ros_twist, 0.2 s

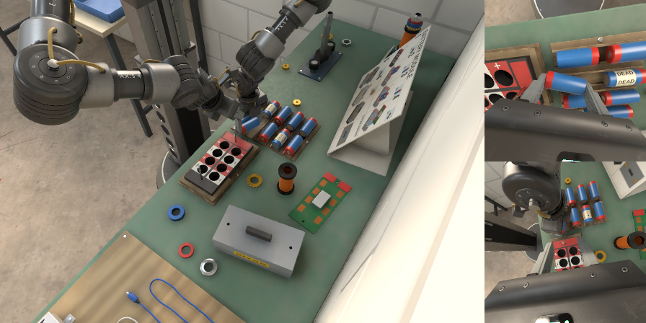R 380 -105 1013, -9 56 -83, 99 17 0, 46. L 345 -7 849, 0 0 -100, 17 99 0, 69. Base. Camera 894 -529 1708, -43 38 -82, 70 71 -4

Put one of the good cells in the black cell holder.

right_twist: {linear: {x: 0.000, y: 0.000, z: 0.000}, angular: {x: 0.00, y: 0.00, z: 0.00}}
right_gripper: {position: 0.046}
left_twist: {linear: {x: 0.012, y: 0.048, z: 0.000}, angular: {x: 0.00, y: 0.00, z: 0.64}}
left_gripper: {position: 0.059}
cmd_vel: {linear: {x: 0.000, y: 0.000}, angular: {z: 0.00}}
